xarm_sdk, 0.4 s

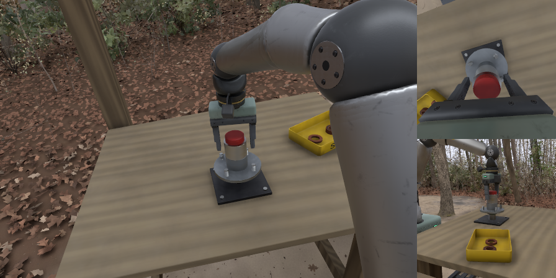R 567 96 136, 1 0 -100, 18 98 0, 78. Base. Camera -8 187 539, 84 -3 -54, -12 -98 -13
arm.set_servo_cartesian([567.5, 96.4, 135.9, 179.9, 0.3, 169.6])
arm.set_gripper_position(599)
base.move(0.0, 0.0, 0.0)

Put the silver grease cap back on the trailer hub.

arm.set_servo_cartesian([567.5, 96.3, 226.5, 179.9, 0.4, 169.6])
base.move(0.0, 0.1, 0.0)
